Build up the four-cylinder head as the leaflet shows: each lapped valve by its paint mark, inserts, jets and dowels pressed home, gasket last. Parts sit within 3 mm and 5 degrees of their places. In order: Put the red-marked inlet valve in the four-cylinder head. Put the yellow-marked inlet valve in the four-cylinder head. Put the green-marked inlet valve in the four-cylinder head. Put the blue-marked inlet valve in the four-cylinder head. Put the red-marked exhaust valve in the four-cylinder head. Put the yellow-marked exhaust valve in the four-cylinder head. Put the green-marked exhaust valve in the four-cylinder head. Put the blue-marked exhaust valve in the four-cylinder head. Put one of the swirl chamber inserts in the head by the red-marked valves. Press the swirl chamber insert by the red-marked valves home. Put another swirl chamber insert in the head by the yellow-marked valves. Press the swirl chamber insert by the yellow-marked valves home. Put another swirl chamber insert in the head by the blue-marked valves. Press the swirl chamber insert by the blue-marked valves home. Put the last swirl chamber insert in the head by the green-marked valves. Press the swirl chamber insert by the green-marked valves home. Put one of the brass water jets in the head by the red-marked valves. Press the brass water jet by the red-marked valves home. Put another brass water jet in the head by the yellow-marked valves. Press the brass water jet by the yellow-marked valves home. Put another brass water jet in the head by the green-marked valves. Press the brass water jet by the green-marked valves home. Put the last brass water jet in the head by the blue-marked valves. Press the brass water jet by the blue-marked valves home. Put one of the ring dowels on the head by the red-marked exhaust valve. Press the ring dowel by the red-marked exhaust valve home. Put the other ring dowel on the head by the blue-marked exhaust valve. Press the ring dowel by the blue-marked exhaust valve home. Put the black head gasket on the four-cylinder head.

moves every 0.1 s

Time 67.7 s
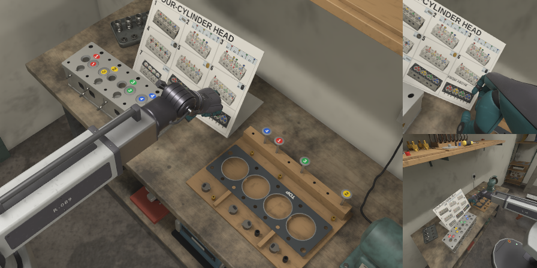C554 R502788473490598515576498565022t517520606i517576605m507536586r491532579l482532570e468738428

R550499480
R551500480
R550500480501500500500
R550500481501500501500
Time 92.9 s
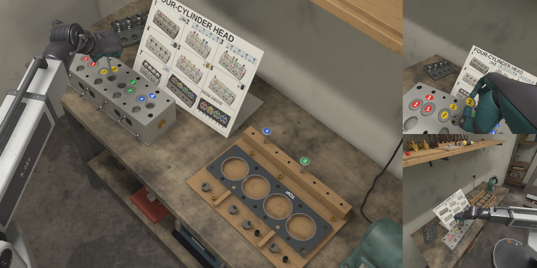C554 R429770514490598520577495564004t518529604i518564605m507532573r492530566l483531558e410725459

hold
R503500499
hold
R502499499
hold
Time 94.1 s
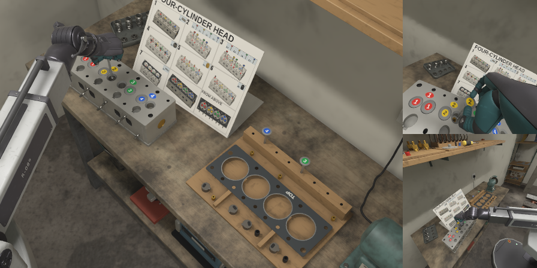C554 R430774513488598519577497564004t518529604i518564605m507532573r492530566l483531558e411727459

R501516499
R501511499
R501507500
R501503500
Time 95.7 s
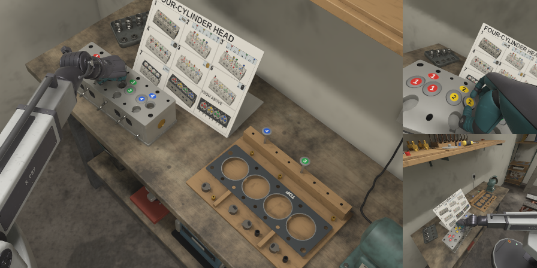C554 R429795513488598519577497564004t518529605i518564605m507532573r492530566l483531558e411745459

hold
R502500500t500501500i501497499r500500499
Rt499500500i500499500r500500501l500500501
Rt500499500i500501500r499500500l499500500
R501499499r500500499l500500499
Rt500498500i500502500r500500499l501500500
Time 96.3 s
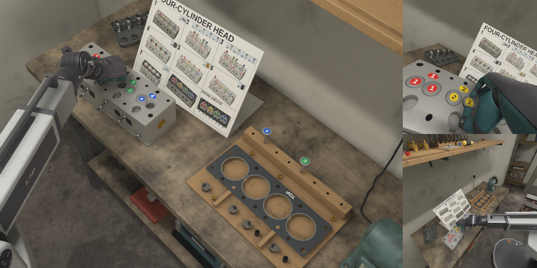C554 R430795513488598519577497564005t518528605i518565605m507532573r492529566l482531558e411745459

R502497499t500498500l501500500
R505494498t500495500i499506500m500501507r500500503l500501504
R511491495t499493500i499508500m500502509r499502505l500500506
R523491488t499495500i499507500m500503509r499501506l500500510
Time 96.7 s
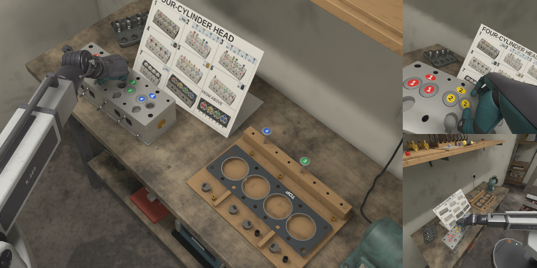C554 R431793512488598519577497564013t518524605i518570605m507533578r492530569l482532561e413743458

R535492481m499503508r500501505
R544493476r500501503l500501504
R548495474499500500500r500501503l500501502
R549496474m500501502l500501502
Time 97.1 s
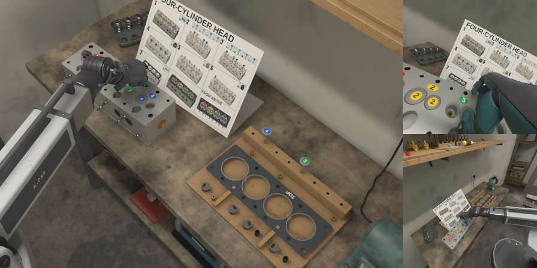C554 R448790503488598518577498564019t517521605i517574605m506536586r492532575l482532567e426740450

R549497474l500501502
R549498473r500500501l500501502
R549498473r500500501
R550498473
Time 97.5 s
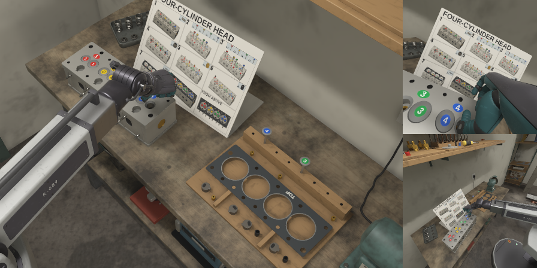C554 R466789493487598518577498564019t517521605i517574605m506537587r491532577l481532569e443739440

R549499474499500500500
R549499474l501500501
R549499473
R549499473
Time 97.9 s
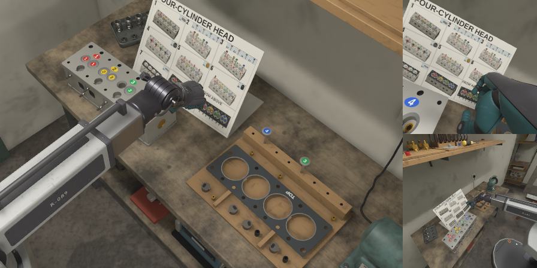C554 R490789480487598517576499564019t517521605i517574605m506537587r491532578l482533570e461739432

R549499473
R549499473
R549499473
R550500474499500500500
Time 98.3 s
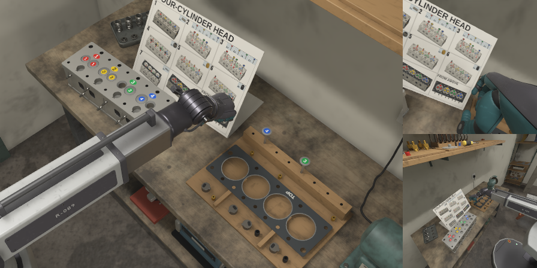C554 R510788469487598518576499564019t517521605i517574605m506537587r491532578l482532570e479739423

R550500474
R549500473
R549500473
R549501473
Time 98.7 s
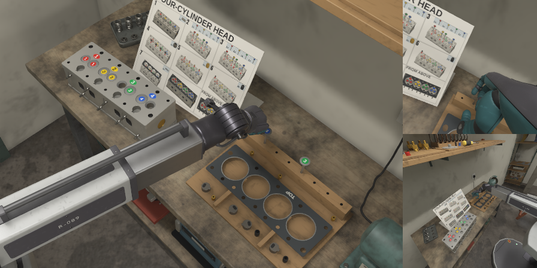C554 R531788457486598517576499565019t517521605i517574605m506537587r491532578l482532570e498738415

R549501473499501500500
R549501473
R548502474
R548503474
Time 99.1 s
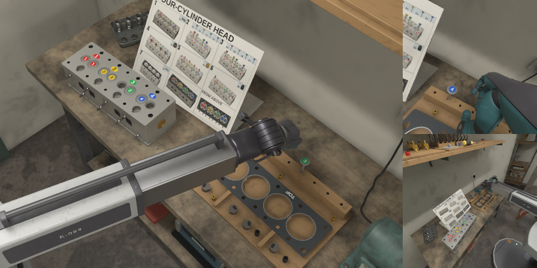C554 R550789447486598516577500564019t517521605i517574605m506537587r491532578l482532570e518739407

R546504475
R539505478
R530505483
R518505490
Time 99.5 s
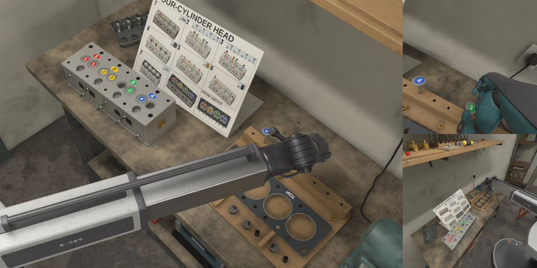C554 R569791437486598516577500564019t517521605i517574605m506537587r491532578l482532570e534741399

R509504496
R503503498
hold
hold
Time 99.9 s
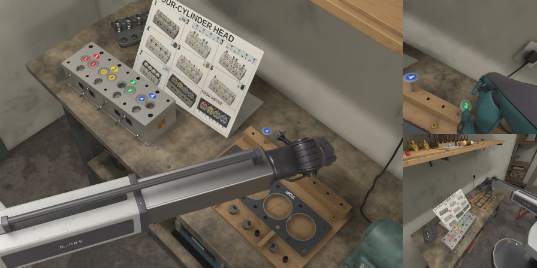C554 R571792436486598516577500564019t517521605i517574605m506537587r491532578l482532570e536742399

hold
hold
hold
R499500500
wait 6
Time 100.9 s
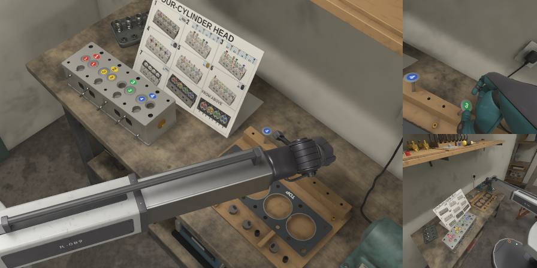C554 R571792436487598516577500564019t517521605i517574605m506537587r491532578l482532570e535742399

R500506500
R499512500
R499511500
R500507500
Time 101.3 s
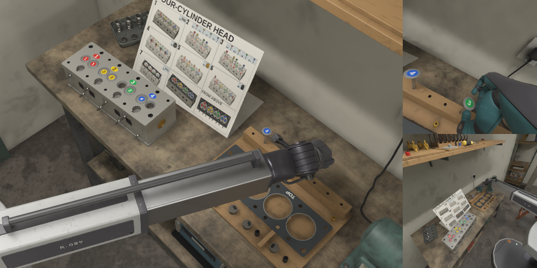C554 R570796436486598516577500564019t517521605i517574605m506537587r491532578l482532570e535745399

hold
hold
hold
Rt500503499i500497500
Rt500505499i500495500
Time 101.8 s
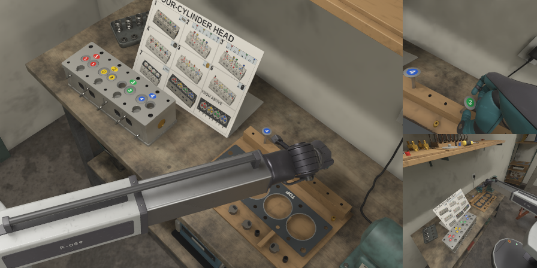C554 R570797436487598516577500564017t517523604i517573605m506537587r491532578l482532570e535746399

hold
Rt500504500i500495500
Ri501495500
Rt501502500i501495500
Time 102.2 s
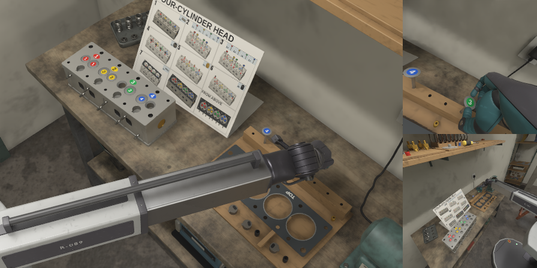C554 R570797436487598516577500564010t517527604i518567605m506537587r491532578l482532570e535746399

Rt500499500i500498500
Rt500500499i500498499m500499499r500499499
Rt500503498i500497498m500498496r500499496l501499496
hold
